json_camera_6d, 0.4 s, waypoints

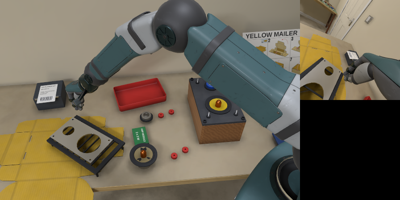R -257 23 953, -3 71 71, -78 -46 43, 0, tips 15 42 125, 24 52 126, 6 52 126. Base. Camera 839, -3 -72 -69
{"arm": {"position": [-0.257, 0.023, 0.953], "rotation": [-0.626, 0.539, -0.563, -0.779, -0.457, 0.429], "gripper": 0.000, "thumb": [0.015, 0.042, 0.125], "index": [0.024, 0.052, 0.126], "middle": [0.006, 0.052, 0.126]}, "base": [0.000, 0.000, 0.000]}

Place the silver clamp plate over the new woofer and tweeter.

{"arm": {"position": [-0.266, 0.050, 0.964], "rotation": [-0.605, 0.549, -0.576, -0.796, -0.441, 0.415], "gripper": 0.028, "thumb": [0.015, 0.019, 0.125], "index": [0.024, 0.075, 0.126], "middle": [0.006, 0.071, 0.126]}, "base": [0.000, 0.000, 0.000]}
